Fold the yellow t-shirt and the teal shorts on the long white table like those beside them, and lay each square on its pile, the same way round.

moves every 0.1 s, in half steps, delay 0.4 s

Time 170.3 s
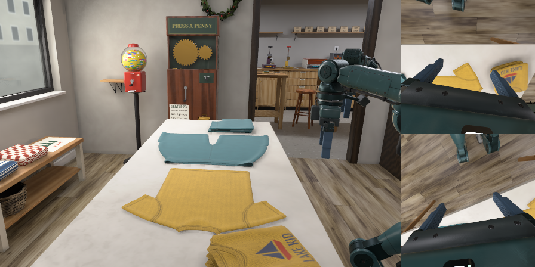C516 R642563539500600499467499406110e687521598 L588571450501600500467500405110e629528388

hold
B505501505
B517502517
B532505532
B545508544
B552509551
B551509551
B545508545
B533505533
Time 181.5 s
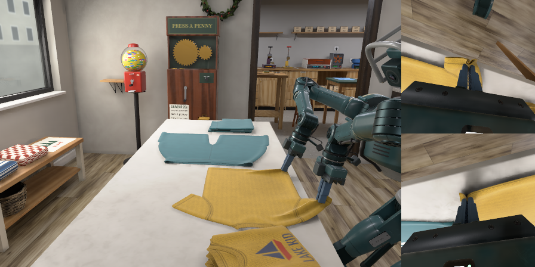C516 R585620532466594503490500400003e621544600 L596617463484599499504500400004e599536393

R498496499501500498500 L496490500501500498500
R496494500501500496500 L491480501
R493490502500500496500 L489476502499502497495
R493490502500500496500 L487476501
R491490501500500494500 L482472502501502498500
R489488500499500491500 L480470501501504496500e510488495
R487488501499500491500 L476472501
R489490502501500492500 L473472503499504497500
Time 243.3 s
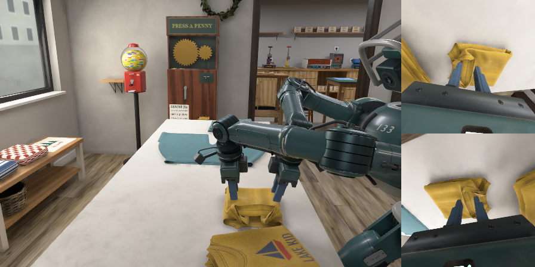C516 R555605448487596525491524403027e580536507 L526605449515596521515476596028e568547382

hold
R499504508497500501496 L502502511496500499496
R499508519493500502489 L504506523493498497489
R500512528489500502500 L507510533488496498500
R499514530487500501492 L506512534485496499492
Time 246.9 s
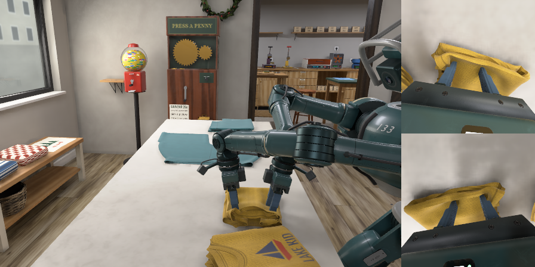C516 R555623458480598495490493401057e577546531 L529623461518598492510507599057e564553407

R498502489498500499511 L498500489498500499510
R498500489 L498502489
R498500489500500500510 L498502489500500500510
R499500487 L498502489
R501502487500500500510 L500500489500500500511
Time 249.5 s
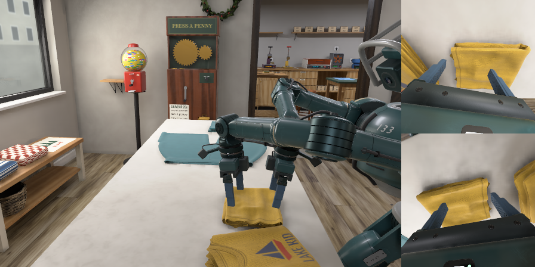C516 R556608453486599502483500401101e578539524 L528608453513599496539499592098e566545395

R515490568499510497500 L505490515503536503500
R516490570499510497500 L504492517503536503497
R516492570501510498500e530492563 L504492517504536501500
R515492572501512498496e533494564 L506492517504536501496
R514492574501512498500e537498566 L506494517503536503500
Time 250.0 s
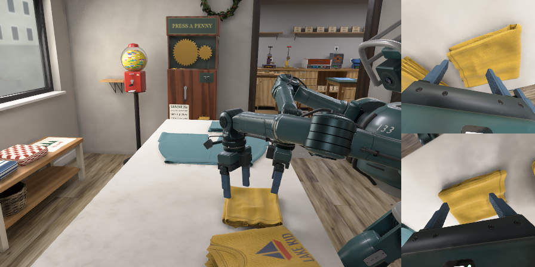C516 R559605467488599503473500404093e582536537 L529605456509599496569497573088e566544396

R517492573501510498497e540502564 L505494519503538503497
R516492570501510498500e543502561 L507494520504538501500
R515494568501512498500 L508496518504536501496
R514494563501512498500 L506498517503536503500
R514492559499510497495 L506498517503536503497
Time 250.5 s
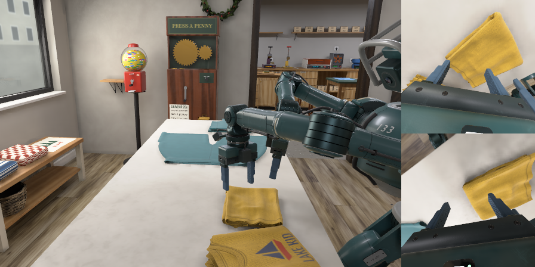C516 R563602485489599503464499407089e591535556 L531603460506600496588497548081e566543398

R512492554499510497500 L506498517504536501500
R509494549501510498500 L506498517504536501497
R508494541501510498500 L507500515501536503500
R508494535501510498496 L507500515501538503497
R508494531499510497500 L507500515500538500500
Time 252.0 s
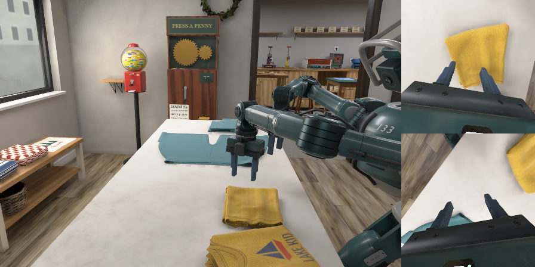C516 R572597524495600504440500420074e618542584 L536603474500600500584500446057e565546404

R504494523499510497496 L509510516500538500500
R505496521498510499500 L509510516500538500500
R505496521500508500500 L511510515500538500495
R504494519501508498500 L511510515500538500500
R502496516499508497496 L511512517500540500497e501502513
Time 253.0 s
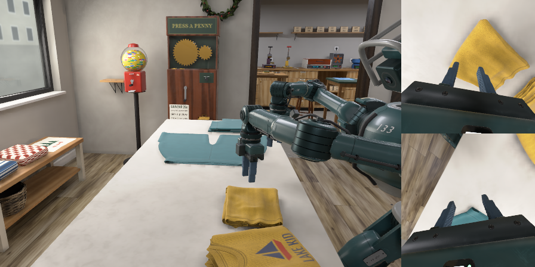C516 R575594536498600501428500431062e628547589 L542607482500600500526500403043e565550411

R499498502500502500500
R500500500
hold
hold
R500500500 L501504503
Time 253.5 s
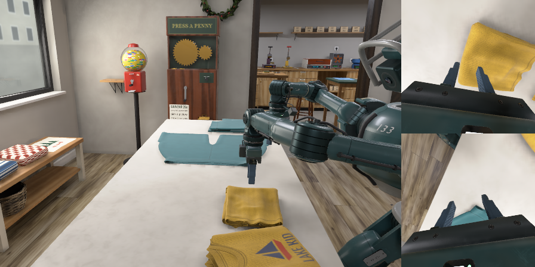C516 R576593540500600500423500436062e630548590 L545611487500600500491500400040e565552414

L501508503498500499500
L500512504
L502516505497500501503
L502518505496500500500
L501520503496500500500
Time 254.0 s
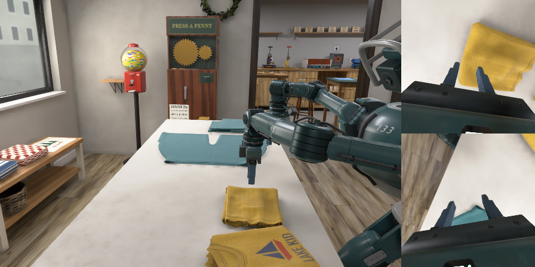C516 R576593540500600500423500437062e630548590 L545612487500600500490500400040e565553414

L500522500
L500524500498500499500
L500524500
L500524500
L500524500499500502500
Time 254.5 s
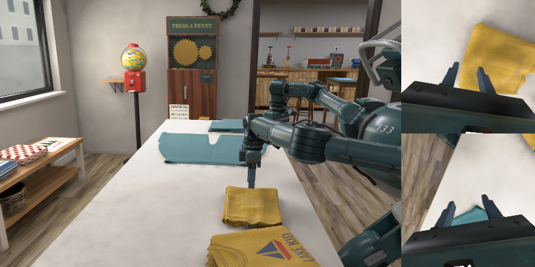C516 R576593540500600500423500437062e630548590 L545616488500600497490497401043e565555417

L500524500
L500522500498500499500
L500516500
L500510500
hold
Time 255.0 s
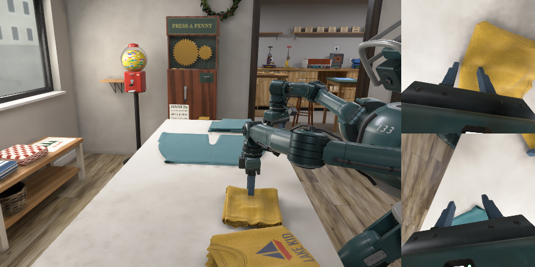C516 R576593540500600500423500437062e630548590 L545622488500600496490496401043e565558418

hold
L499508497500500500495
L499508497502500501490
L499506497
L499508497503500499496
L499508497
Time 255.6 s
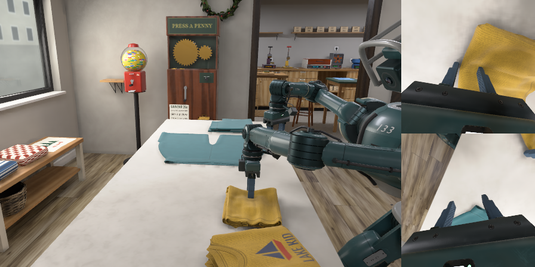C516 R576593540500600500423500437062e630548590 L545625488500600495490495401043e565559419

L501508498500500500495
L500508496
L501508498503500499495
L500508496
L501508498503502499495
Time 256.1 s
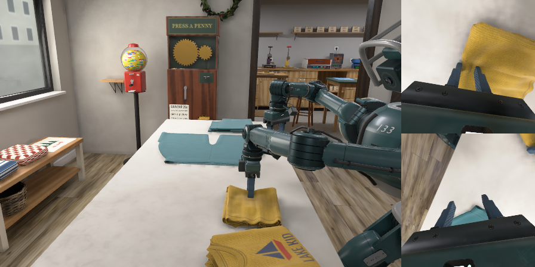C516 R576593540500600500423500437062e630548590 L545625487499600495490495401030e564559418

L500508496
L500508496500500500492
L500508494500500500492
L500510494
L498508493
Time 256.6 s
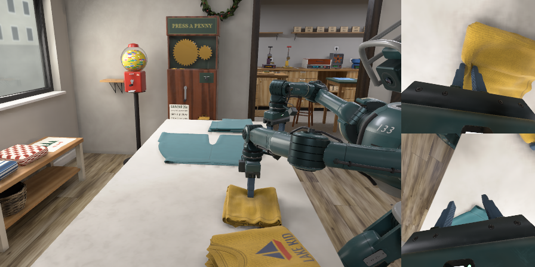C516 R576593540500600500423500437062e630548590 L545625486499600495490495401017e564559417

hold
hold
hold
L500498496501498498500
L500488496503498499500
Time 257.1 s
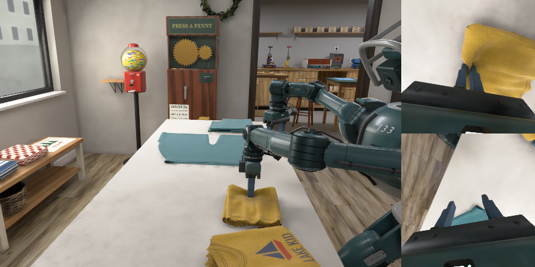C516 R576593540500600500423500437062e630548590 L545625485499600495490495401009e564559416

L500478496504500500500
L500468496504500500500
L498464493504500500500
L499462491506500500500
L500458489507500498500
L500456489507500498500
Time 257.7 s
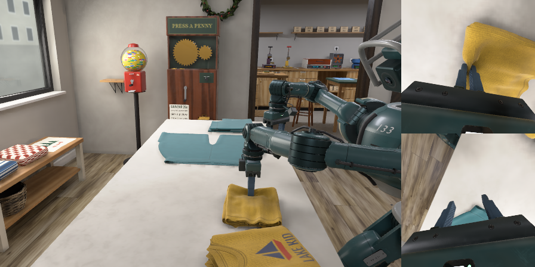C516 R576593540500600500423500437062e630548590 L545623484500600496490496401008e564558414

L499454487507500498500
L499454480506500500500
L498454478506500500500
L498454478507500498500
L497452475509500499500
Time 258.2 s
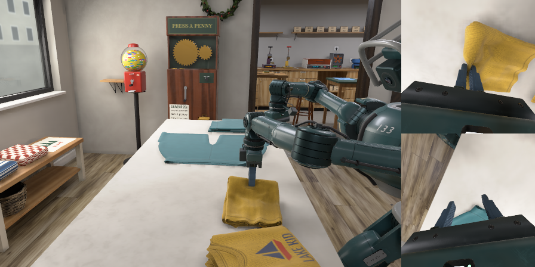C516 R576593540500600500423500437062e630548590 L545611482500600503490503401008e564553408

L497452473509500499500
L498452471507498498500e509480460
L497454469507498498500e510480463
L497456469509498499500e511484461
L496458466510498497500
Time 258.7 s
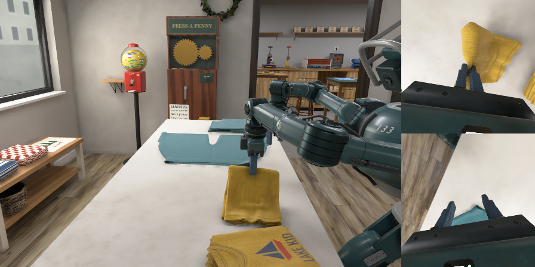C516 R576593540500600500423500437062e630548590 L544600477501600509491509401008e565548398

L496456466510498497500
L496458466507498498500
L495460468507498498500
L495462468507498498500
L494462470507494498500
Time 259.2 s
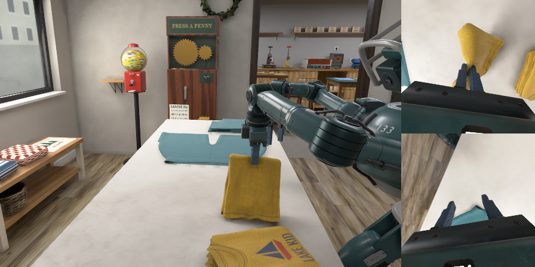C516 R576593540500600500423500437062e630548590 L543587468501599517492517402008e567544388

L496464473506490496500
L493466474506490496500
L492470476503490497500
L493472478503490497500
L495474481503492497500
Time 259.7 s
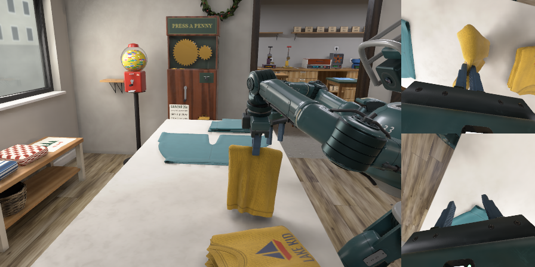C516 R576593540500600500423500437062e630548590 L542575459502597525495525403008e570542379

L494478483503494497500
L495482485503494497500
L497490492
L499496497
hold
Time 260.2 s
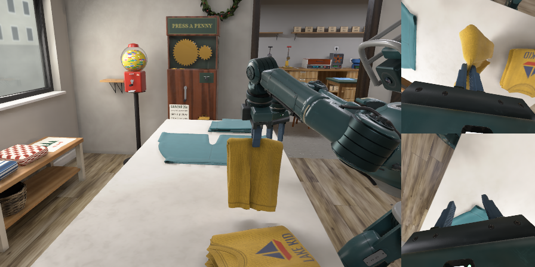C516 R576593540500600500423500437062e630548590 L540567453503596529504529404008e573540375

hold
hold
hold
hold
hold
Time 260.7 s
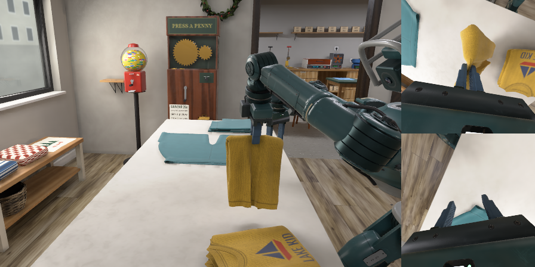C516 R576593540500600500423500437062e630548590 L539564450504595531508530405008e573540374

hold
hold
hold
hold
hold
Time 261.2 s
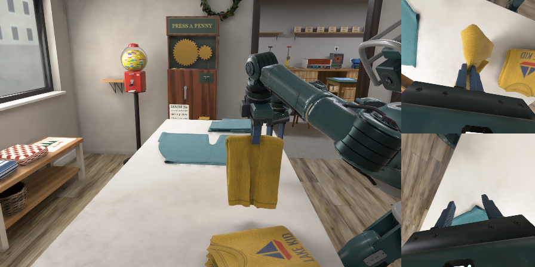C516 R576593540500600500423500437062e630548590 L539564450504595531508530405008e573540374

hold
hold
hold
hold
hold
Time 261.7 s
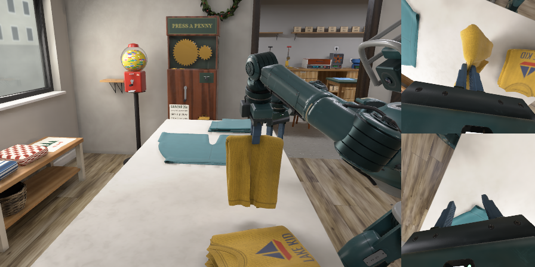C516 R576593540500600500423500437062e630548590 L539564450504595531508530405008e573540374

hold
hold
hold
hold
hold
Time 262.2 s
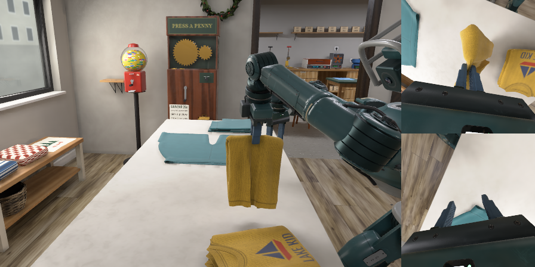C516 R576593540500600500423500437062e630548590 L539564450504595531508530405008e573540374

hold
hold
L494494493501494503500
L487490489501488503500
L485486484502486501500
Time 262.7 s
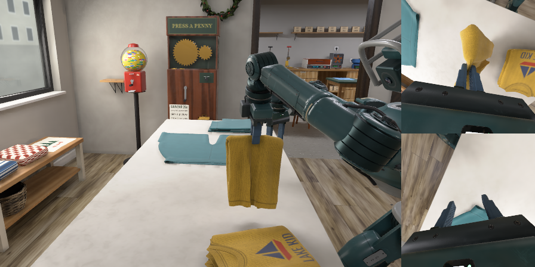C516 R576593540500600500423500437062e630548590 L539564450504595531508530405008e573540374

L484486481500484500500
L482484480499482502500
L482484480501480503500
L479484477501478503500
L478482474501478503500
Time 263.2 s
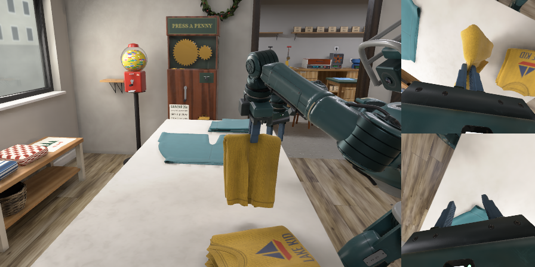C516 R576593540500600500423500437062e630548590 L537563449501595531513531406008e574539372

L477482472501476503500e510484491
L475484469499476502500
L475484469500474504500
L474488468500472504500
L472488466501472503500
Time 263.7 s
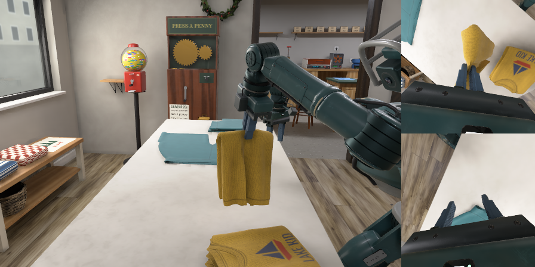C516 R576593540500600500423500437062e630548590 L531558442493595531531532411008e576537370

L473490464501472503500
L473494464501472503500
L472498461501470503500
L470498461501470503500
L470498461501470503500
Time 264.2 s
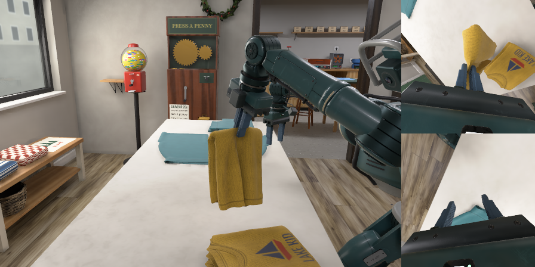C516 R576593540500600500423500437062e630548590 L525555435483594529549533420008e579535367

L471498459501470503500
L469498458499468502500
L470498456499468502500
L471498459501470503500
L472498457501470503500
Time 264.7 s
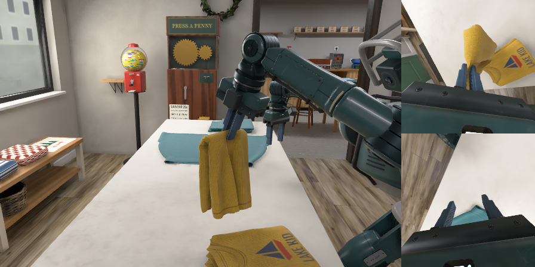C516 R576593540500600500423500437062e630548590 L517553424474594524569535437008e581535364

L472500457501470503500
L473500458501470503500
L474500456501472503500e504492500
L475500458501472503500
L477498459501472503500
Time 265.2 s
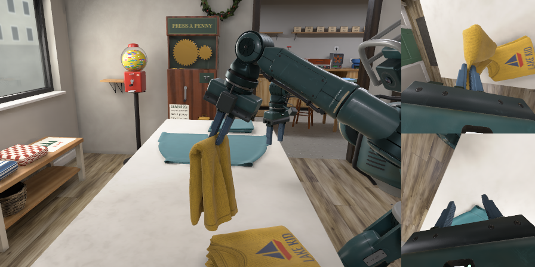C516 R576593540500600500423500437062e630548590 L509553413467593516583537459008e581535363

L479500460499474502500
L479504460499476502500
L480508462499476502500
L482510463501476503500
L483512466501478503500
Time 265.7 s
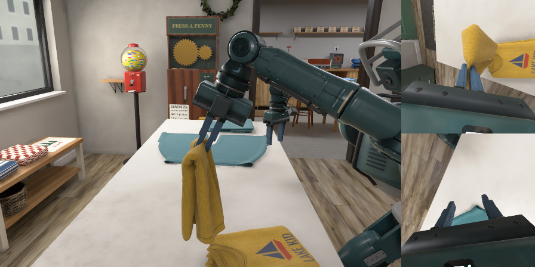C516 R576593540500600500423500437062e630548590 L502553401462592507591539484008e582534363

L485512466499480502500
L486512469499482502500
L489512472499484502500
L490512475499486502500
L491508477499488502500
